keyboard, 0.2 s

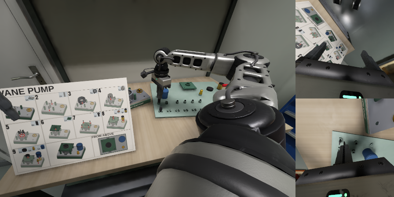R 64 325 470, 0 100 -1, -43 1 90, 3. L -309 148 104, 0 100 0, -61 0 -79, 110. Base. Head -52 36. Camera 437, 0 59 81, 100 0 0

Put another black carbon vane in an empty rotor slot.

R> a49 r11 w13 q16 x3
